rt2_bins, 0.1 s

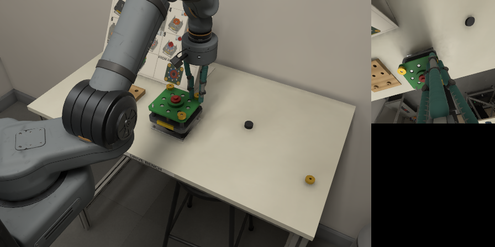R 604 -81 109, 0 -1 -100, 44 -90 0, 24. Base. Camera -147 -461 781, 63 36 -69, 49 -87 0

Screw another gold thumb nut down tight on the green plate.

0 128 128 128 128 128 84 219 128 128 128
